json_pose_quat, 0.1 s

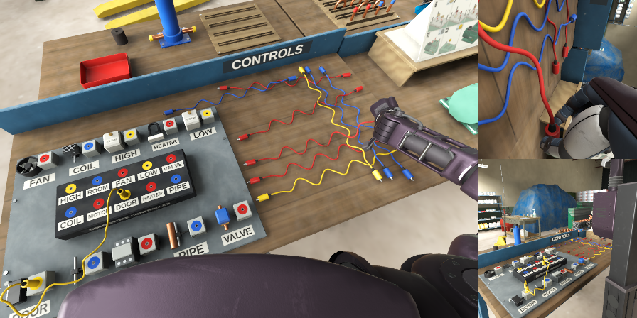R 551 -468 65, 22 -77 -60, 96 27 0, 4, tips 13 28 104, 13 51 105, 6 38 54, -8 34 48, -18 35 44. Base. Head 0 62. Camera 115 -3 606, 47 0 -88, 0 -100 0
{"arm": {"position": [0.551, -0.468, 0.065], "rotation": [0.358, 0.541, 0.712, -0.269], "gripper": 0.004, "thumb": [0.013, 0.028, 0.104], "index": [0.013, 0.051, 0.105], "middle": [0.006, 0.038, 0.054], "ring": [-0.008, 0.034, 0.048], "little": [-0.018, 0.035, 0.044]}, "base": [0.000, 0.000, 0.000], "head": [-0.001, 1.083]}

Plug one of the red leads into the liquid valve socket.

{"arm": {"position": [0.550, -0.467, 0.070], "gripper": 0.000, "thumb": [0.013, 0.038, 0.101], "index": [0.015, 0.041, 0.101], "middle": [0.006, 0.038, 0.053], "ring": [-0.008, 0.035, 0.047], "little": [-0.018, 0.035, 0.043]}, "head": [0.002, 1.082]}
